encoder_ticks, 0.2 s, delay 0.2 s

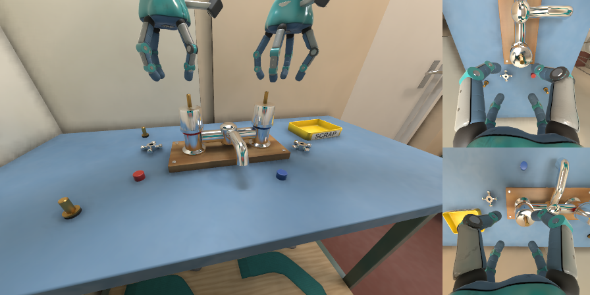R joints 84 53 -63 91 95 -99 11, 497 -218 194, -1 -1 -100, 71 70 -1, 68, tips 0 -40 123, 40 0 123, 0 41 123, -40 0 123. L joints 109 22 -91 62 -65 84 -77, 515 10 198, 0 1 -100, -72 -69 0, 68, tips 0 41 124, 41 0 123, 0 -41 124, -40 0 123. Torso joints 448. Base. Camera 165 -18 216, 85 -17 -50, -20 -98 0
3007,2651,1332,3082,3125,917,2174,68,0,-40,123,40,0,123,0,41,123,-40,0,123,3292,2294,1008,2748,1305,3008,1167,68,0,41,124,41,0,123,0,-41,124,-40,0,123,448,0,0,2048

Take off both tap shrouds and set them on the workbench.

2976,2603,1311,3076,3083,956,2197,67,0,-40,123,40,0,124,0,41,123,-40,0,123,3259,2249,992,2762,1280,2957,1217,68,0,40,124,41,0,123,0,-41,123,-40,0,123,448,0,0,2048
